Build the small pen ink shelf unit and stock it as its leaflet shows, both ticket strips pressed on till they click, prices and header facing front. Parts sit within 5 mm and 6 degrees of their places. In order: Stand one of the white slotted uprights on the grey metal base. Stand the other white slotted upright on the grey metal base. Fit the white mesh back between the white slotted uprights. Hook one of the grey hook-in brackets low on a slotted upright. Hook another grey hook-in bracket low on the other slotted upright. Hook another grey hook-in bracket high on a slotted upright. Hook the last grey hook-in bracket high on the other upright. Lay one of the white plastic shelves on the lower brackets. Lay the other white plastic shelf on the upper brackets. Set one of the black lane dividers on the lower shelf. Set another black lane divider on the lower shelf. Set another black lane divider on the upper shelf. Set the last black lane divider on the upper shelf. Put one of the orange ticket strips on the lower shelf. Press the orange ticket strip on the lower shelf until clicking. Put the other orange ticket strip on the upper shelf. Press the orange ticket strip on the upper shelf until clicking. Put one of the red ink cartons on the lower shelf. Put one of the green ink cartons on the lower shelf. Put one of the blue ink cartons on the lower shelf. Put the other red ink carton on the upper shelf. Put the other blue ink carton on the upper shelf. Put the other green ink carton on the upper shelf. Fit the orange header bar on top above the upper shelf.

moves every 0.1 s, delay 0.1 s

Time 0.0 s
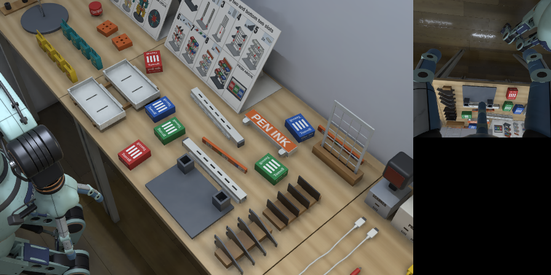C552 R423740376501600499475501597142t500418647i571541647m429541647e366660440

hold
B499500504
B497499516
B495498532
B493497546
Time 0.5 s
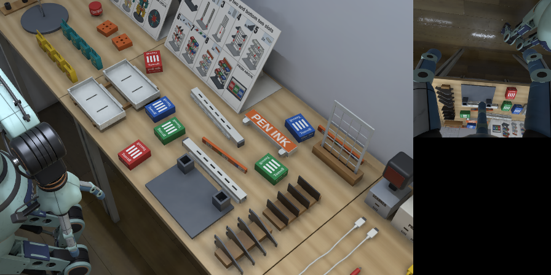C552 R424740378501600499474501596142t500418647i571541647m429541647e366660440

B491496557
B489495565
B489495569
B489495568
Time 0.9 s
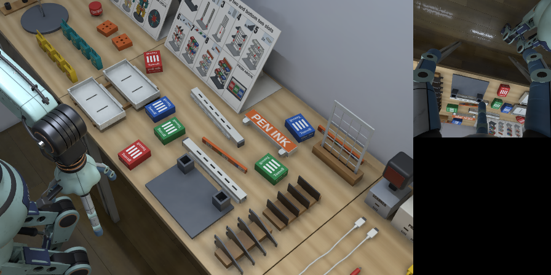C552 R433740390501600499455501589142t500418647i571541647m429541647e364660440

B490496564
B491497556
B493497545
B495498532
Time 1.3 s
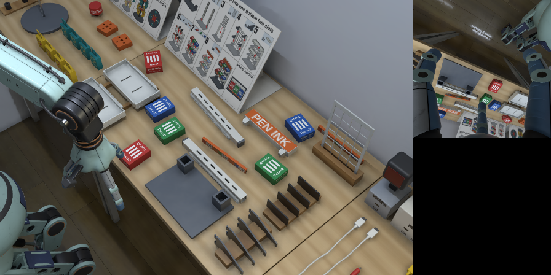C552 R439740404501600500439501580142t500418647i571541647m429541647e362660440

B497499516
hold
hold
hold
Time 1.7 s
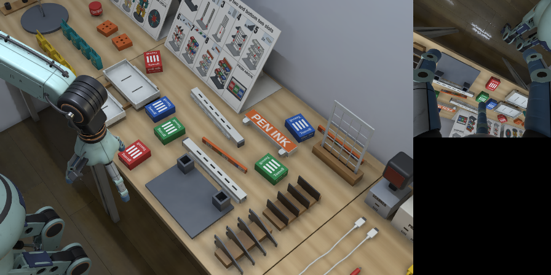C552 R440740407501600500436501577142t500418647i571541647m429541647e361660440

hold
R507504503500501501500t500507500i494497500m506497500
R515510507500502503500t500512500i490494500m510494500
R525516512499503504500t500511500i490494500m510494500
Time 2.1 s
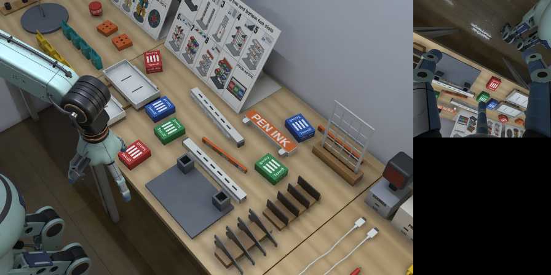C552 R442741408500600500437500578140t500422647i567539647m433539647e362661440

R533522517499504505500t500509499i491495499m509495499
R540526522498506505500t500506500i491495500m509495500
R546530526496507505500t500505500i490495500m510495500
R547532529496509504500t500505500i490494500m510494500
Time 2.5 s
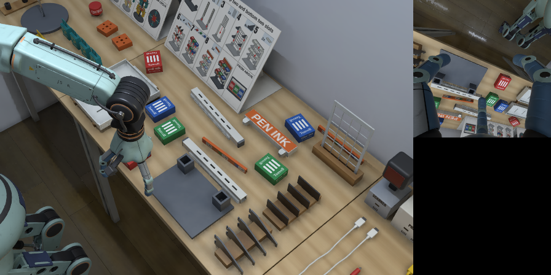C552 R454749415492600498442497581116t500433647i557533647m443533647e378667437

R546532530496510502500t500507500i490494500m510494500
R544532531497511501500t500508500i490494500m510494500
R543533533498511500500t500508500i490494500m510494500
R543532534499512498500t500508500i490494500m510494500
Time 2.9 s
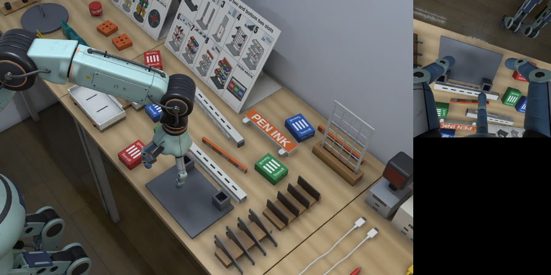C552 R477765430486599493457500590089t500442647i543525647m457525647e399682440

R542528535500513496500t500508500i490494500m510494500
R539523533500512494500t500509500i489494500m511494500
R536521530500512494500t500511500i490494500m510494500
R527521523500510495500t500512500i495497500m505497500
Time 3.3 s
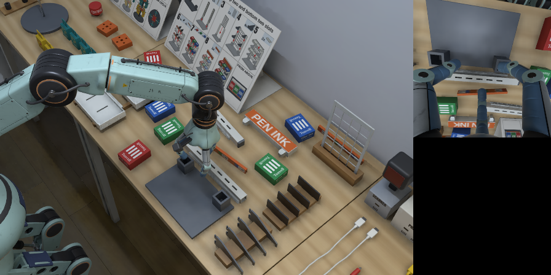C552 R494777446490599495474503597064t500452647i532518647m468518647e414700444

R519523516500507495500t500512500i496498500m504498500
R510520509t500512500
R503515503501501498500t500508498i487493496m513493496
R501507501t500504500i499499500m501499500
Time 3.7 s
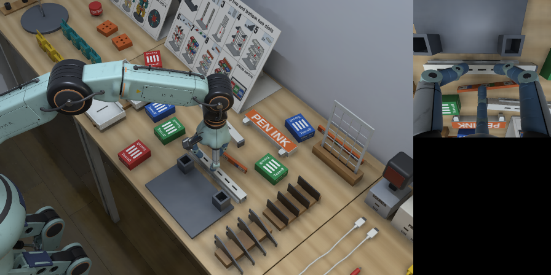C552 R501786452494600495483504598046t500467647i526515647m474515647e419711447

R500502500
hold
hold
R499506500500501500500m499501500
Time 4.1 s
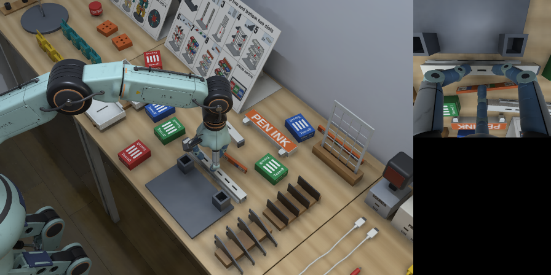C552 R501787452495600496483503598043t500469647i525514647m475514647e419710447

R499514501
R499519501500501499500
R499521501
R499517500
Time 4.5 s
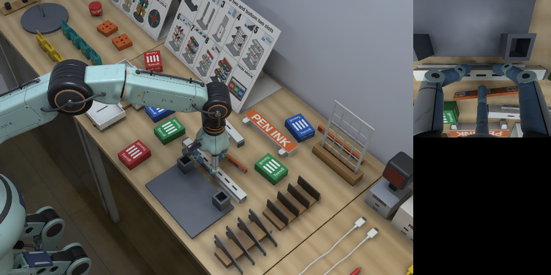C552 R501793452495600496484503599044t500469647i526515647m474515647e420711448

R499513500
R499506500
R500503500
hold
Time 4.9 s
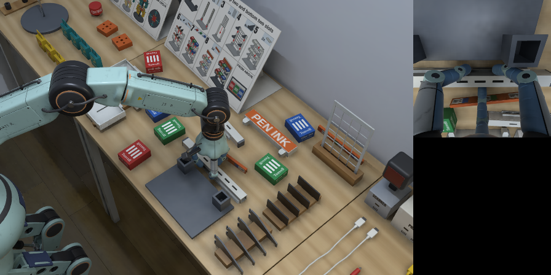C552 R500798452495600496484503599043t500469647i525514646m474515647e420712448

Rt500505500i496499501
hold
Rt500506500
Rt500506500i495498500
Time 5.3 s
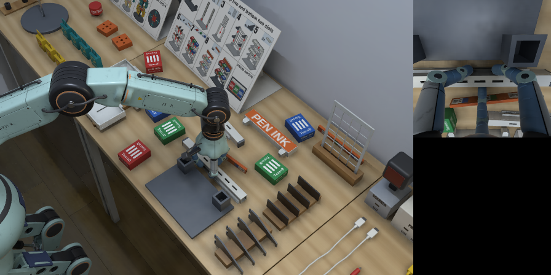C552 R500798452495600496484503599040t500474647i524514647m474515647e420712448

Rt500501500i495497500
hold
Ri495497500
hold
R501503499i495498500
Ri495498500
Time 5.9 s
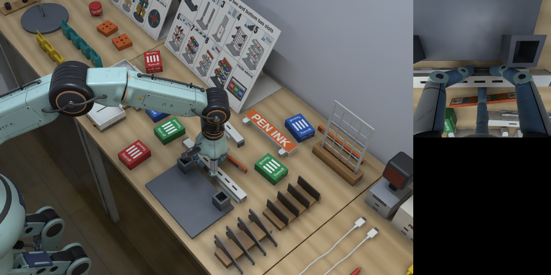C552 R500798452495600496485503599037t500475647i521512647m474515647e420712448

hold
Ri495497500
Rt500505499i495497498m505497499
Rt500512496i487493494m513492495
Rt500518492i479488488m521488490
Rt500516492i479490487m522487489
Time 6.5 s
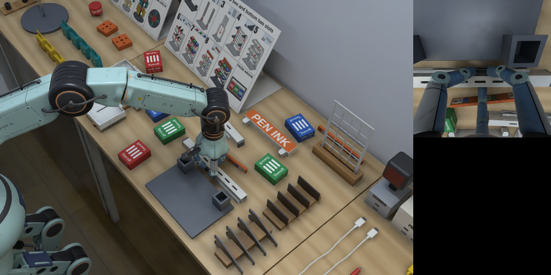C552 R501798452496600496484503599027t500480646i516506645m476515646e420712448

Rt500514493i482493490
Rt500511495i487498494
Rm522485489
Ri490501496
hold
R500502501
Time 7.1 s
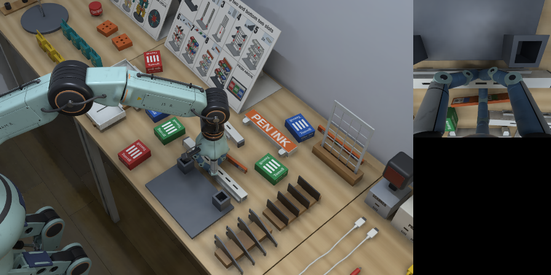C552 R501798452496600496485503599018t500486643i507498640m476516646e420712448

R500496501
R500488501
R500479500t500505498i493502498m519486491
R499475500t500503499i495503499m517487492
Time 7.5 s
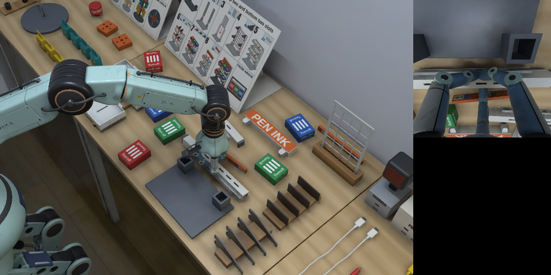C552 R501794452495600496485503599016t500487643i507498640m477516647e420711448

R500477500
R500484500t500506497i492502497m519486490
R500492500t500508496i490501495m521485489
Ri490500495m522485488
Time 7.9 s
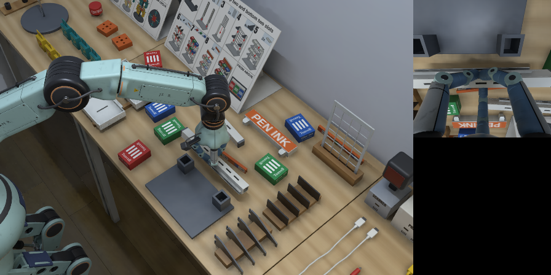C552 R500786452495600496484503599017t500486643i507498641m477516647e418708447

Rt500508496
hold
R500498499
R499494498500504500500
R498487495500509499500
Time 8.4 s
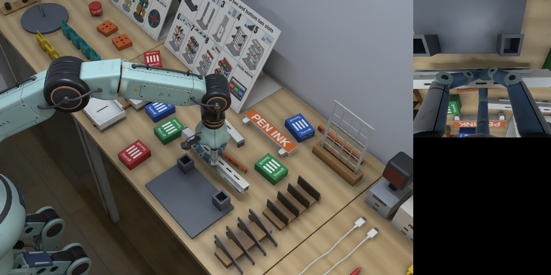C552 R501786452495600496484503599017t500487643i507498640m477516647e418708447

R497478492500516498500
R496471489501522498500
R493468487503527499500
R492467487504531500500
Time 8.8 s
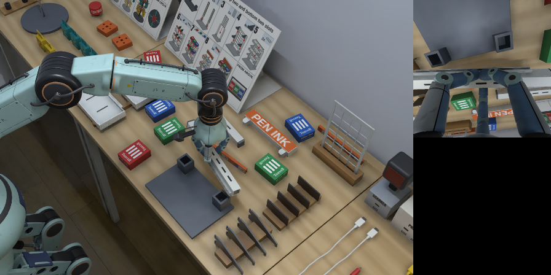C552 R499775448497600499513502599016t500487643i507498640m477516647e416703445

R491470489506532501500
R491474492507532501500
R492477494509532503500
R493480496511531504500
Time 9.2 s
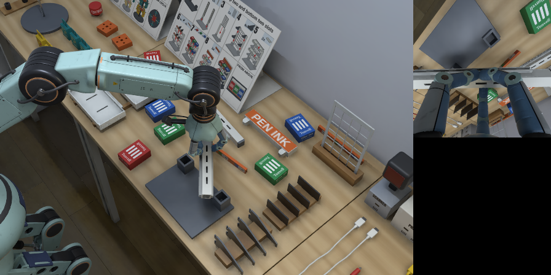C552 R495763444498599510559493581016t500487643i507498640m477516647e411695441

R495484497513530505500
R495487498514529506500
R498489498515529507500
R500490499516528508500
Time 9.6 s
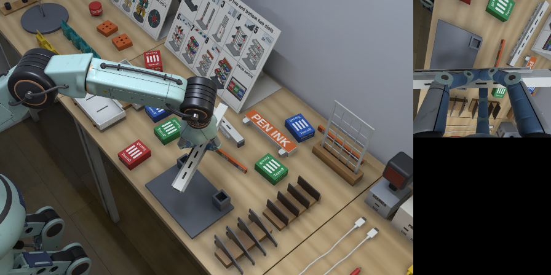C552 R493756444498595531589487544016t500487643i507498640m477516647e408691435

R501492498517527509500
R502492496517527510500
R503493494516527511500
R503494493516527511500
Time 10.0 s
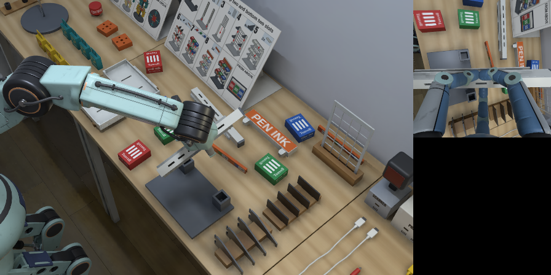C552 R494752443503584553600496501016t500487643i507498640m477516647e408691429

R503495491517527512500
R503495489517526513500
R503497488517525514500
R503498489517524515500
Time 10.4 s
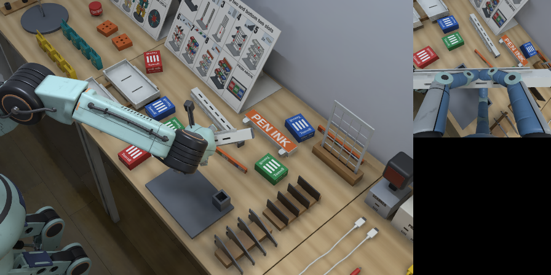C552 R496750440513570570591520463016t500487643i507498640m477516647e406690423

R503498489518523516500
R502499488518522516500
R501500488518521517500
R501499488519521517500
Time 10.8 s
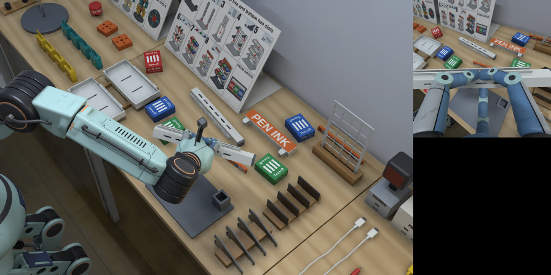C552 R497749435524554581565553445016t500487643i507498640m477516647e406691418

R501499489520520518500
R501499489521519518500
R501500488522519518500
R500500487522518518500i490501495m521483487
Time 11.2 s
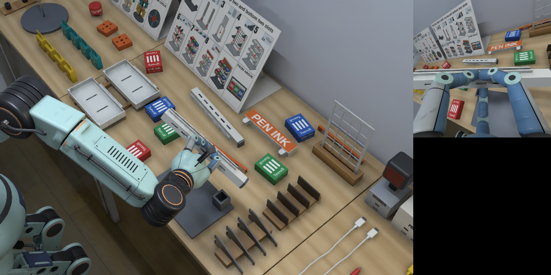C552 R498748431535538585534580450016t500487643i507498640m477517647e405691414

R500500487522516518500
R501501486523515517500
R501502484524515517500
R501503484524515517500
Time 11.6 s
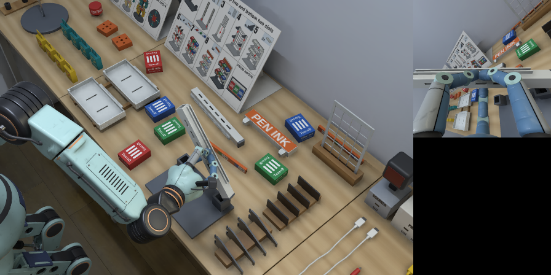C552 R499748424551518584494598482016t500487643i507498640m477517647e404692411

R501504484525514516500
R501506484525514515500
R503509485522512513500
R504511489518509511500
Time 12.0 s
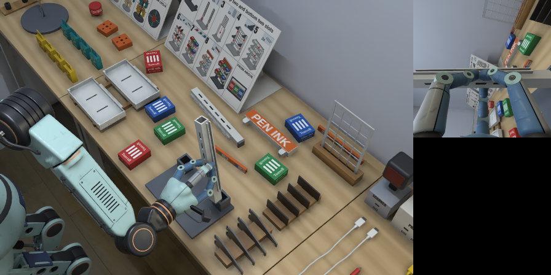C552 R500750416566502575471593523016t500487643i507498640m477517647e404693408

R505511495512506507500
R504509500506503503500
R502506502502501501500
hold
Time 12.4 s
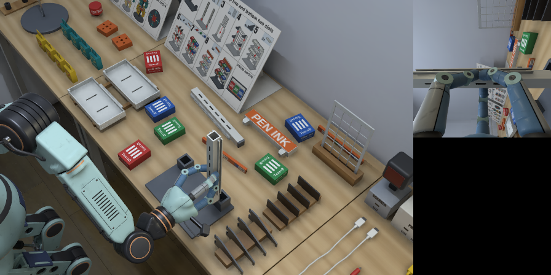C552 R502754414571497571465585538016t500488643i507498640m477517647e406696407

hold
hold
R506502504
R511504508501499499500
R512505509502498499500
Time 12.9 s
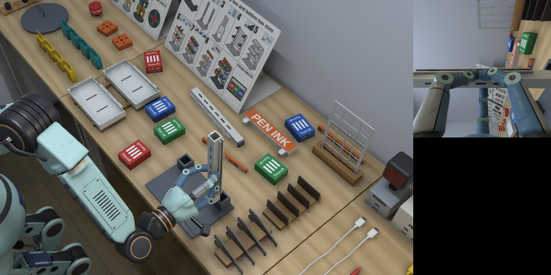C552 R503755415571497570465585539016t500488643i507498640m477517647e407697408

R511505508
R506503504
hold
hold
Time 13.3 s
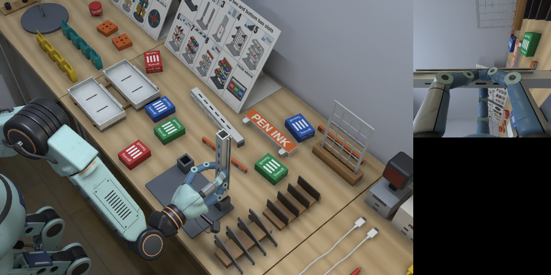C552 R508757418570496572465585540016t500488643i507498640m477517647e410701408

R500501501500499499500
R500502501
R500503500500499500500
R500502500
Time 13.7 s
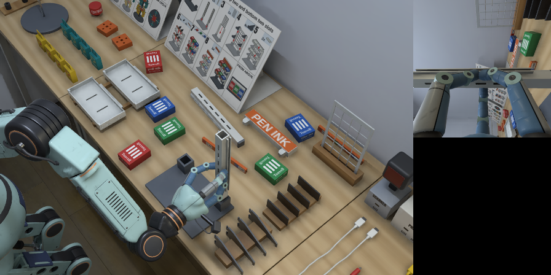C552 R508758418569495572465585539016t500488643i507498640m477517647e411702408

R500503500
R499503500
hold
R500500500
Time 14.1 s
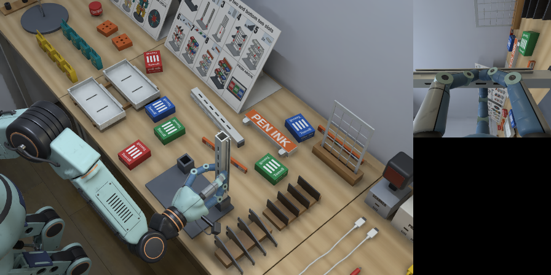C552 R507759418569495573465585539016t500488643i507498640m477517647e411703408

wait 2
R500506500
R500512500
R500515500
R500515500i490502496
